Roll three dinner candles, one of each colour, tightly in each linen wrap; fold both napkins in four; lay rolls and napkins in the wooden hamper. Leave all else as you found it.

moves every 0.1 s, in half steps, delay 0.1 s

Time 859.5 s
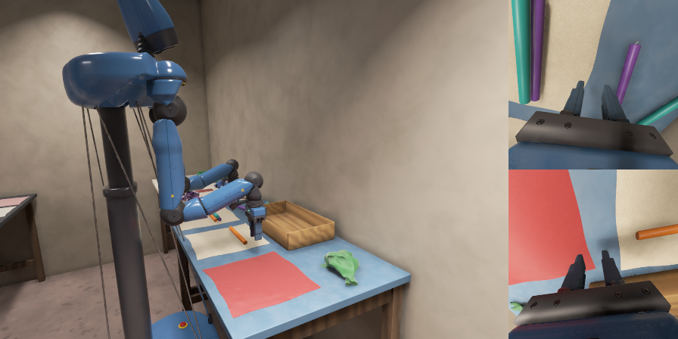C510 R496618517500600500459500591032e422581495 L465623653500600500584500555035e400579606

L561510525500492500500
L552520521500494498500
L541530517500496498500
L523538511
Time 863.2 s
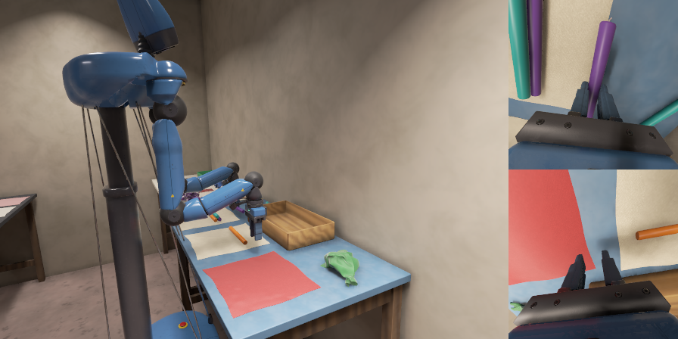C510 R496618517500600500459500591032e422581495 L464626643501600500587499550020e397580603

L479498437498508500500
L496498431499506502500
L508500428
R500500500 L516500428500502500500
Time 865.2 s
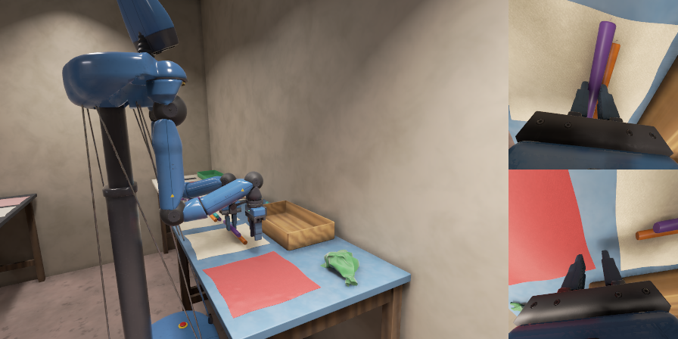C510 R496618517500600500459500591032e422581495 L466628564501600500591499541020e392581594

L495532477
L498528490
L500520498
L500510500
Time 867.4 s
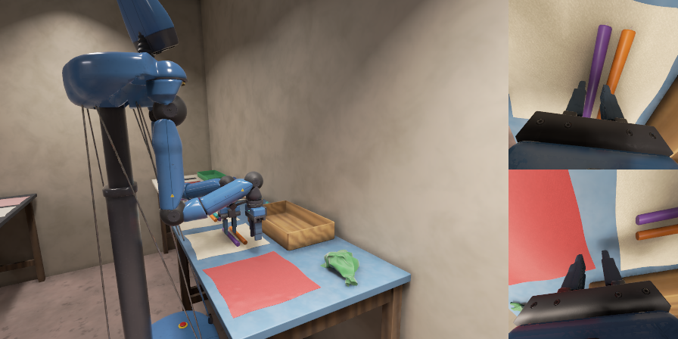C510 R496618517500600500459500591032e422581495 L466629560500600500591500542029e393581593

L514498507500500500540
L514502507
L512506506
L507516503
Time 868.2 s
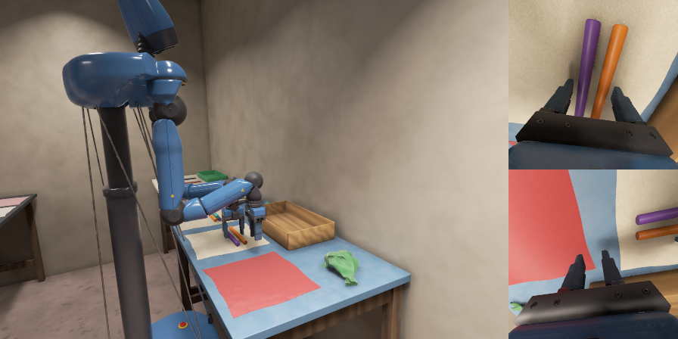C510 R496618517500600500459500591032e422581495 L469634562500600500591500542070e396580592

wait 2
L498500500500500500497
hold
L500498500
L502498500
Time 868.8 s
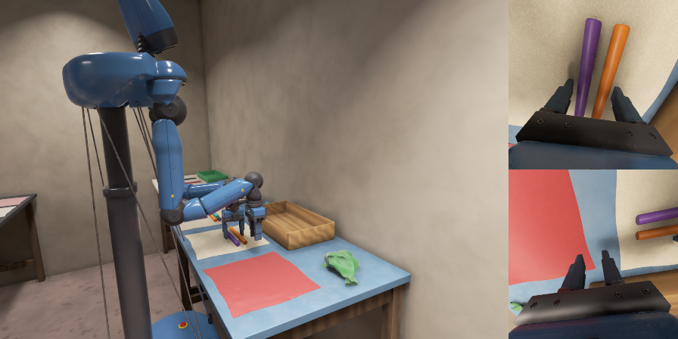C510 R496618517500600500459500591032e422581495 L469635562500600500591500542070e395580592

L502500500500500500495
hold
hold
L500498500500500500495
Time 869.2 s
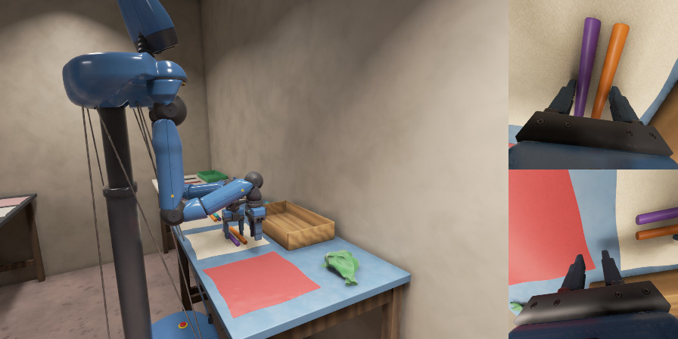C510 R496618517500600500459500591032e422581495 L469635562500600500591500542062e396580592

L500498502
L502500501
hold
hold
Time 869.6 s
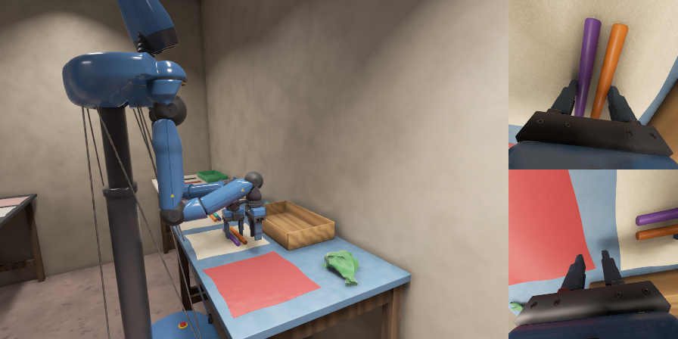C510 R496618517500600500459500591032e422581495 L470635562500600500591500542057e396580592

L500500500500500500495
hold
L500498500500500500495
L502498501
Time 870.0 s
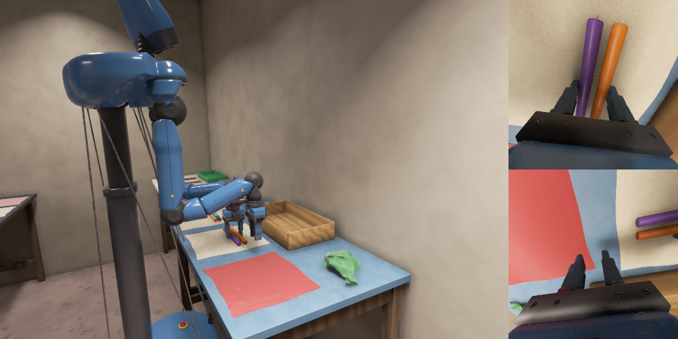C510 R496618517500600500459500591032e422581495 L470635562500600500591500542047e396580592

hold
hold
L500500500500500500495
hold
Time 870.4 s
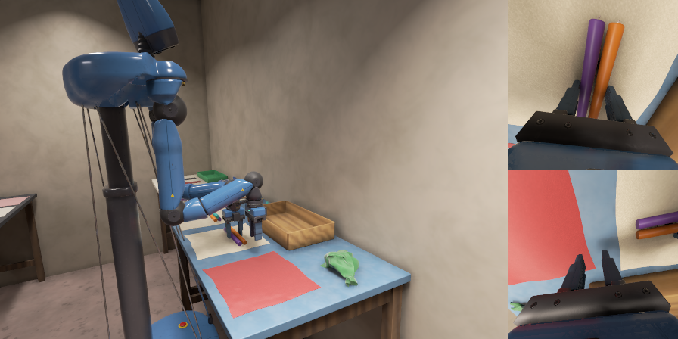C510 R496618517500600500459500591032e422581495 L470634562500600500591500542042e396580592

L500500502
hold
hold
L502500500
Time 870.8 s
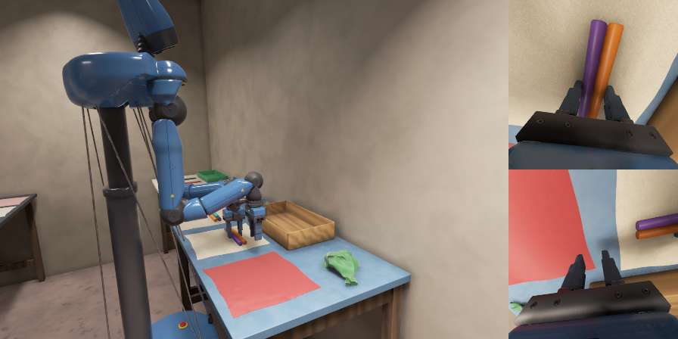C510 R496618517500600500459500591032e422581495 L470635562500600500591500541042e396580592

L502500500500500500497
hold
hold
hold
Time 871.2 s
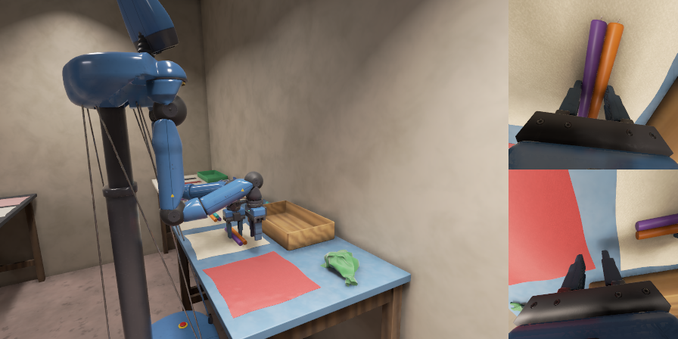C510 R496618517500600500459500591032e422581495 L470635562500600500591500541042e396580592

hold
hold
L498500500500500500510
hold
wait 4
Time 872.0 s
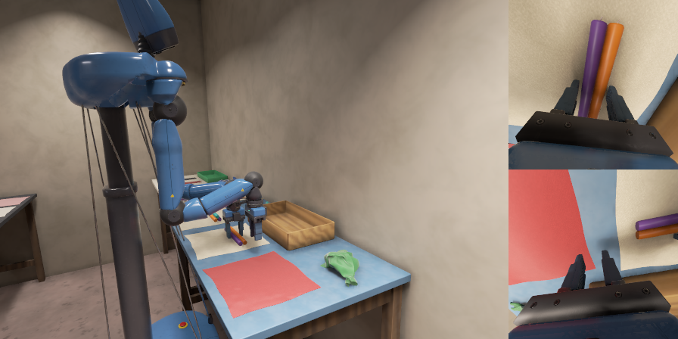C510 R496618517500600500459500591032e422581495 L470635562500600500591500541051e396580592

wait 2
L500488500
L500478502
L502466508
L501460520500502500500
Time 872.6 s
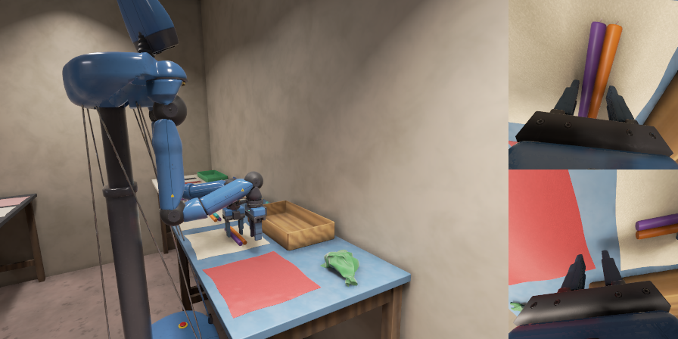C510 R496618517500600500459500591032e422581495 L470632562500600500591500541052e396580592

L499460539500504500500
L499468558500504500500
L498478572500506500500
L499486582500506500497
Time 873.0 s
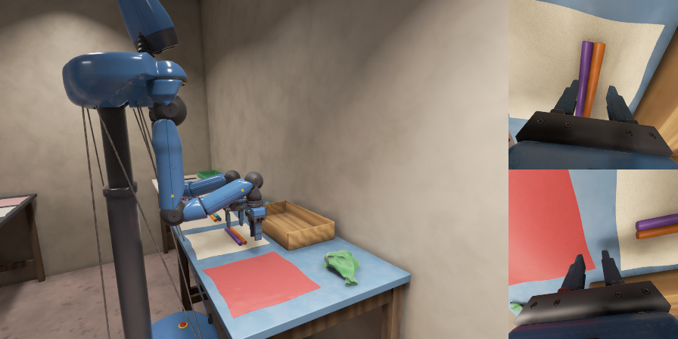C510 R496618517500600500459500591032e422581495 L470624571500600500592500540052e395580593

L500488586500506500500
L498490589502506500500
L498490589502506500500
L500490586502506500500
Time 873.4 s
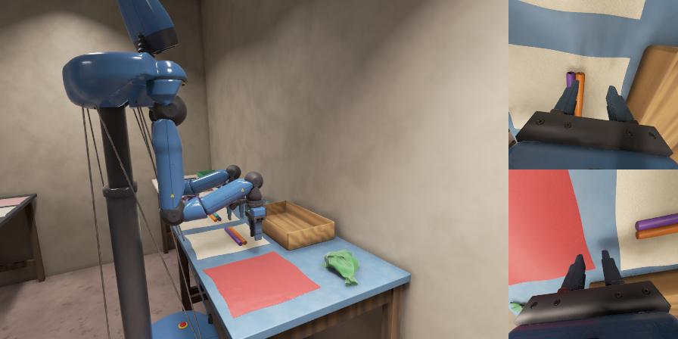C510 R496618517500600500459500591032e422581495 L470621587500600499593500536052e392581596

L502490586502506500500
L504492587502506500497
L512494586502508501500
L521496581502508501500
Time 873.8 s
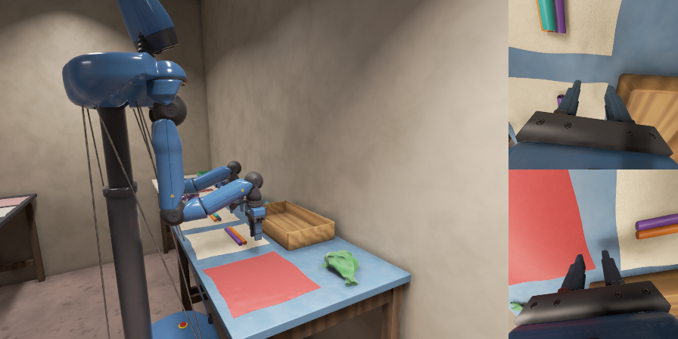C510 R496618517500600500459500591032e422581495 L470619608501600499595500531046e394581597

L533498579502508500500
L542500576502508500500
L546502575500510500500
L548502575500510500497
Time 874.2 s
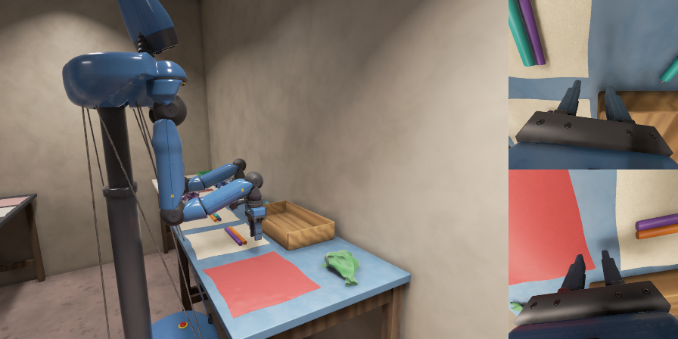C510 R496618517500600500459500591032e422581495 L477619626500600499597500524046e403579602

L548502573502508500500
L548502573502508500500
L549504571501510498500
L554506565501510498500
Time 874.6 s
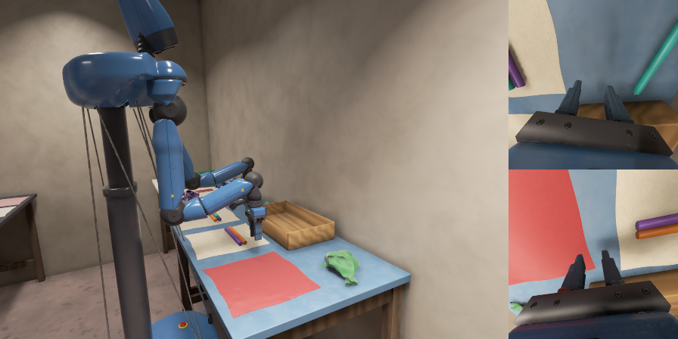C510 R496618517500600500459500591032e422581495 L487620642499600499598501518043e416575610

L559512560502508500500
L564516555500508500500
L567522548500510500500
L567524542501510498497
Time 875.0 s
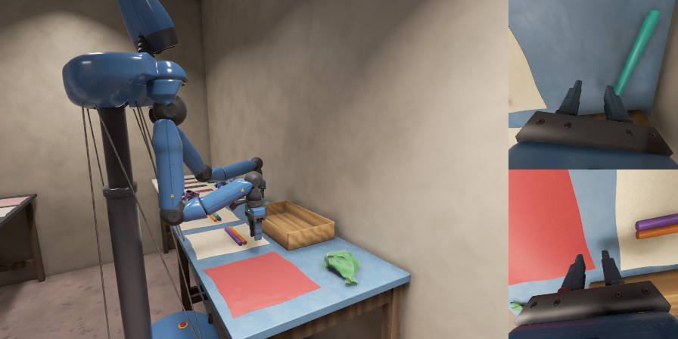C510 R496618517500600500459500591032e422581495 L500622656499600499599501511043e430566619

L558526536501508498500
L546526528
L528520516502502500500
L514514507
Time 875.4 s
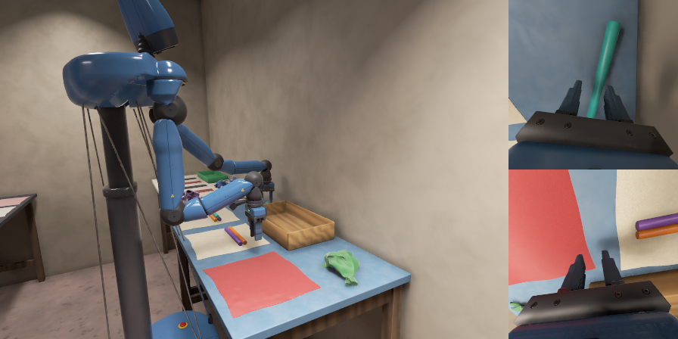C510 R496618517500600500459500591032e422581495 L512628664499600499600501505043e444553627

L504508501
L502502500500500498500
hold
L500500500
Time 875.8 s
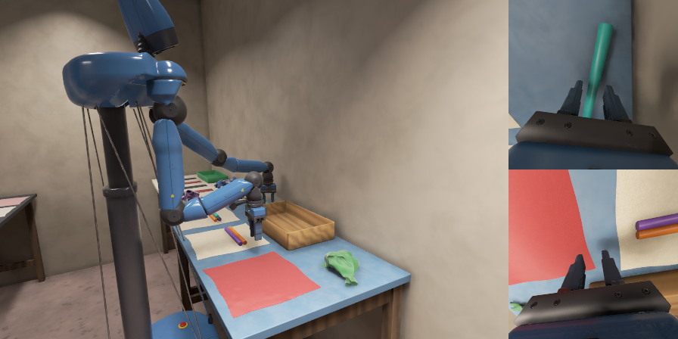C510 R496618517500600500459500591032e422581495 L514630665500600500600500504040e447549629

hold
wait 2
L500504500
L498510500
L498514500
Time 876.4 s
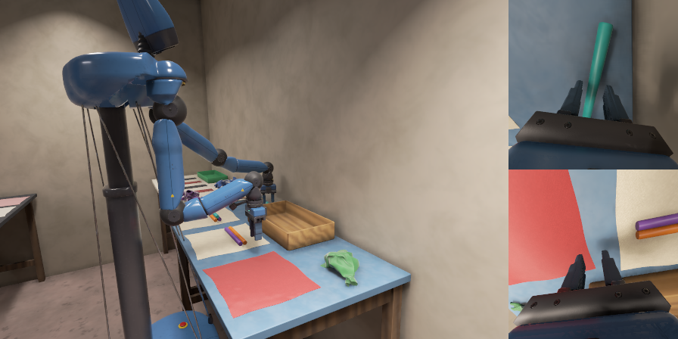C510 R496618517500600500459500591032e422581495 L514631665500600499600500504040e447549629

L500516498502500500500
L500514498
L500512500
hold
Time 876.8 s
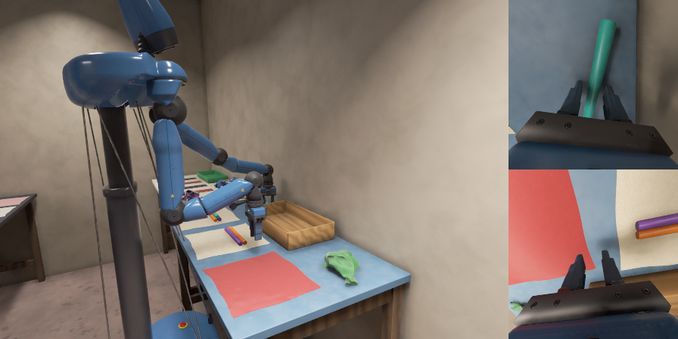C510 R496618517500600500459500591032e422581495 L514635665500600500600500504040e448548629

L498502500
hold
hold
L500498500500500500496
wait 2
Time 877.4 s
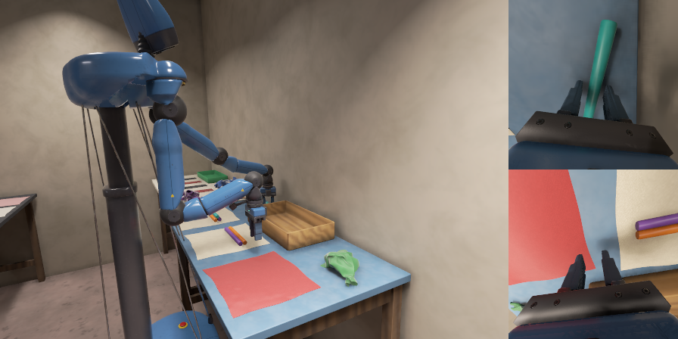C510 R496618517500600500459500591032e422581495 L514635665500600500600500504040e449547630

hold
hold
L500500498500500500496
hold
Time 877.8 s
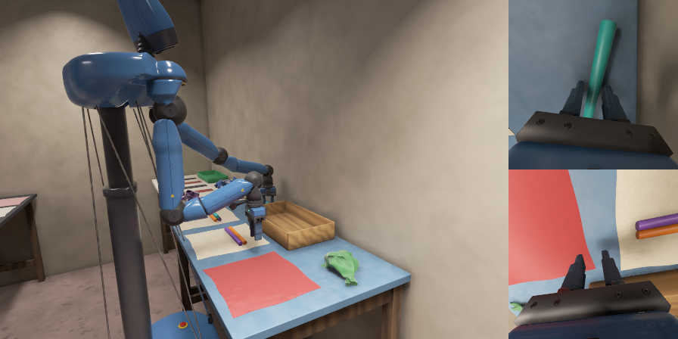C510 R496618517500600500459500591032e422581495 L514635665500600500600500504031e449547630

L500500500500500500496
hold
L500500500500500500496
hold
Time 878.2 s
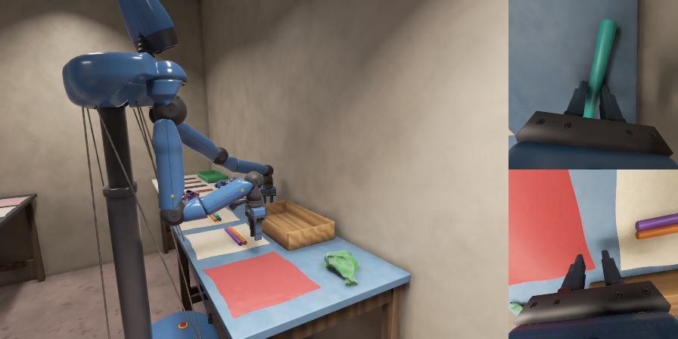C510 R496618517500600500459500591032e422581495 L514635665500600500600500504023e449547630

L500498500500500500496
hold
L500498500500500500496
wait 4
L498492500
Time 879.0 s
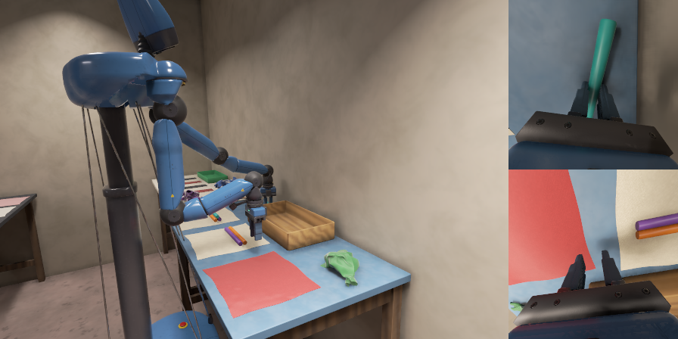C510 R496618517500600500459500591032e422581495 L514635665500600500600500504020e449547630

L494482501
L484474500500498500500
L475466498500496500500
L459468493500492500500
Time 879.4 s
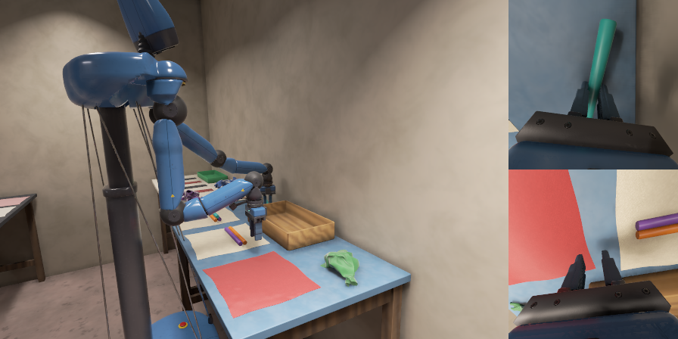C510 R496618517500600500459500591032e422581495 L513632665500600500600500505020e445552628

L446476488500490500500
L434486482498486500500
L429494479499482502500
L427500478500482502500
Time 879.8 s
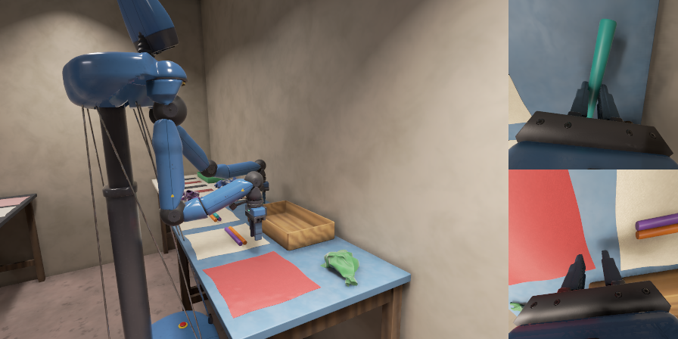C510 R496618517500600500459500591032e422581495 L502626663501600500599499512020e432564623

L427500478500482500500
L427500478498484500500
L429500476498484500500
L430500471500486502500
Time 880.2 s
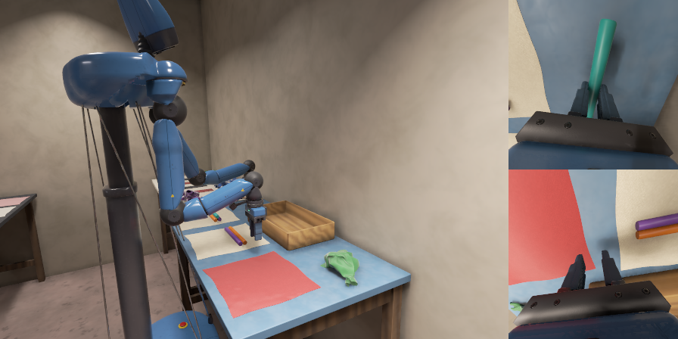C510 R496618517500600500459500591032e422581495 L486626658501600500597499526020e418573616

L431498469500488502500
L435498466500490500500
L434500462498492500500
L438500461498492500500
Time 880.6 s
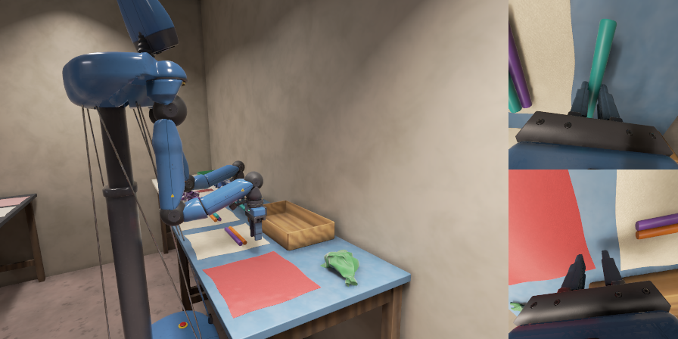C510 R496618517500600500459500591032e422581495 L471626651501600500594499535020e404578608

L445498459500492502500
L460498452500494502500
L477500446
L496500439500498500500
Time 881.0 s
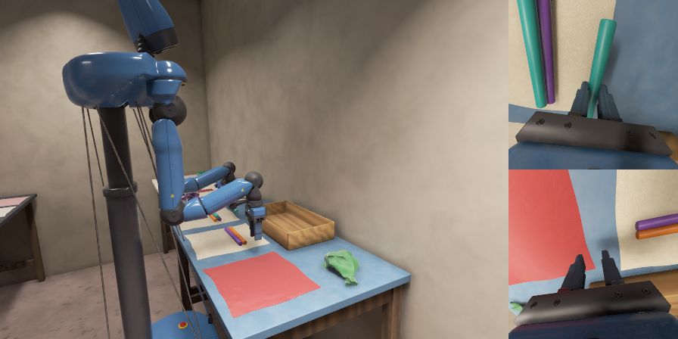C510 R496618517500600500459500591032e422581495 L459625642500600500592500540020e392581600

L511500432
L518500428
L522498429
L522498429
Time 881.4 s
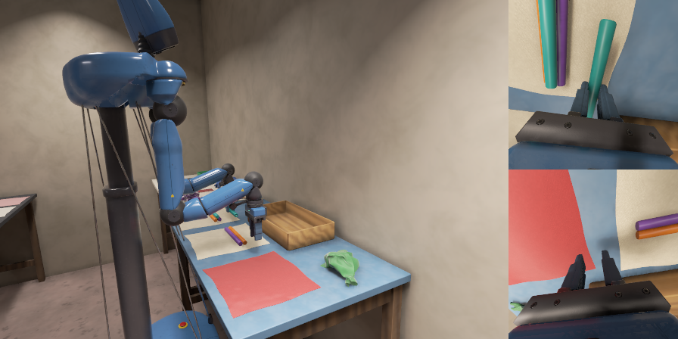C510 R496618517500600500459500591032e422581495 L460626627500600501591500541020e387581596

L522498427
L522500427
L520500428
L518498426
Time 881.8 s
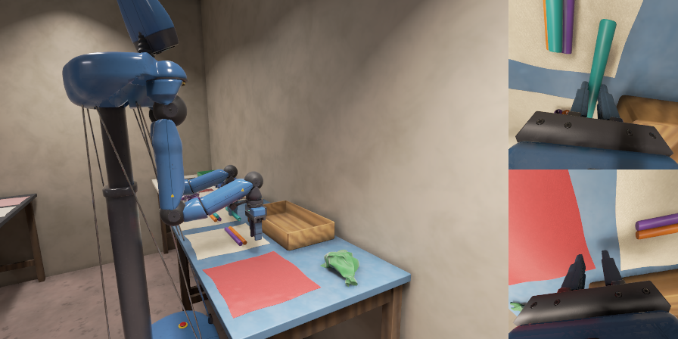C510 R496618517500600500459500591032e422581495 L465625611500600501591500541020e388581596

L514498427498498500500
L509500426
L507500426
L507500424
